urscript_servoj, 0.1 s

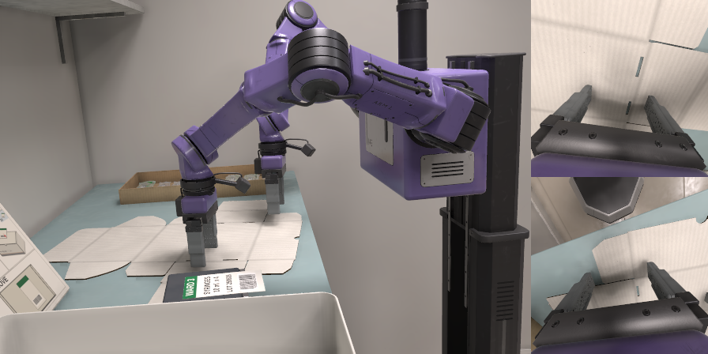R joints 146 21 36 131 -42 -47 95, 354 -102 38, 2 5 -100, 23 97 6, 94. L joints 118 22 48 91 -42 -72 59, 528 115 15, 0 0 -100, 23 97 0, 94. Torso joints 693. Base. Camera 483 1153 391, -8 -97 -22, -99 10 -7
servoj([2.5467, 0.3627, 0.6324, 2.2941, -0.7385, -0.8271, 1.6539]) # right
rq_move(0) # right
servoj([2.0551, 0.3914, 0.8307, 1.5969, -0.7262, -1.2610, 1.0221]) # left
rq_move(0) # left
set_torso([0.693])
set_base([0.000, 0.000, 0.0000])

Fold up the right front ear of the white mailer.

servoj([2.5301, 0.3539, 0.6251, 2.2854, -0.7524, -0.8138, 1.6520]) # right
servoj([2.0378, 0.3852, 0.8261, 1.5885, -0.7353, -1.2494, 1.0182]) # left
set_base([0.000, 0.000, 0.0003])
